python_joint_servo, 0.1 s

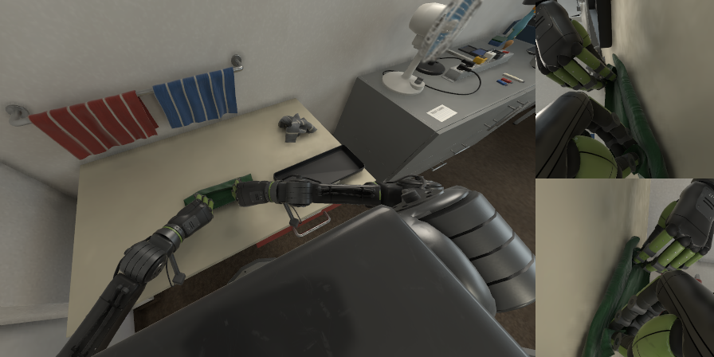R joints 13 51 -54 130 10 -33 -30, 387 -83 815, 79 5 -61, -2 100 6, 0, tips 16 41 124, 23 53 126, 4 50 125, -13 47 122, -28 49 110. L joints 3 38 -41 130 18 -40 -49, 389 63 815, 80 -4 -60, 1 100 -6, 0, tips 16 -42 123, 21 -56 126, 4 -56 125, -12 -50 122, -27 -52 109. Torso joints 392. Base. Head -26 57. Camera 83 -31 1348, 49 -23 -84, -44 -90 0
right.servo_j([0.233, 0.883, -0.949, 2.271, 0.171, -0.577, -0.516])
right.gripper.move(0.000)
right.move_thumb(0.016, 0.041, 0.124)
right.move_index(0.023, 0.053, 0.126)
right.move_middle(0.004, 0.050, 0.125)
right.move_ring(-0.013, 0.047, 0.122)
right.move_little(-0.028, 0.049, 0.110)
left.servo_j([0.045, 0.671, -0.719, 2.263, 0.315, -0.693, -0.856])
left.gripper.move(0.000)
left.move_thumb(0.016, -0.042, 0.123)
left.move_index(0.021, -0.056, 0.126)
left.move_middle(0.004, -0.056, 0.125)
left.move_ring(-0.012, -0.050, 0.122)
left.move_little(-0.027, -0.052, 0.109)
torso.move(0.392)
base.move(0.000, 0.000, 0.000)
head.move(-0.450, 1.001)

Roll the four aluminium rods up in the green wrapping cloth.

right.servo_j([0.227, 0.882, -0.945, 2.270, 0.163, -0.571, -0.516])
right.move_thumb(0.017, 0.060, 0.116)
right.move_index(0.020, 0.039, 0.120)
right.move_middle(0.004, 0.046, 0.122)
right.move_little(-0.028, 0.050, 0.110)
left.servo_j([0.039, 0.670, -0.718, 2.262, 0.305, -0.685, -0.859])
left.move_thumb(0.018, -0.063, 0.113)
left.move_index(0.020, -0.041, 0.120)
left.move_middle(0.004, -0.050, 0.122)
